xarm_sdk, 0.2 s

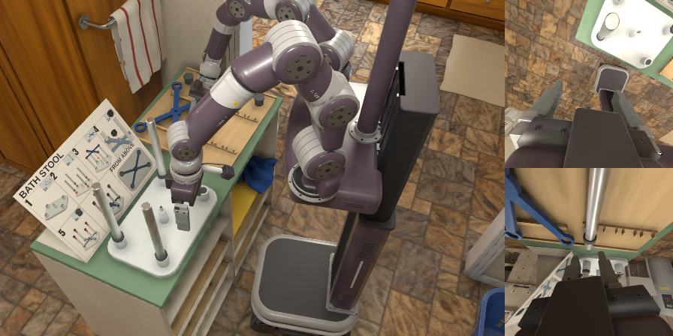R 485 -207 912, 18 55 -81, -98 4 -19, 35. L 343 326 1163, 4 5 -100, 1 -100 -5, 94. Base. Camera 100 887 2051, 10 -62 -78, -98 -18 1
right.set_servo_cartesian([485.3, -206.8, 912.2, -166.6, 33.2, -84.9])
right.set_gripper_position(320)
left.set_servo_cartesian([343.1, 325.8, 1162.8, -177.0, -2.4, 0.7])
left.set_gripper_position(850)
base.move(0.0, 0.0, 0.0)

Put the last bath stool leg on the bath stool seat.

right.set_servo_cartesian([480.7, -226.6, 897.4, -178.4, 33.9, -103.5])
left.set_servo_cartesian([343.0, 325.6, 1162.8, -177.0, -2.4, 0.7])
base.move(0.1, -0.1, 0.0)
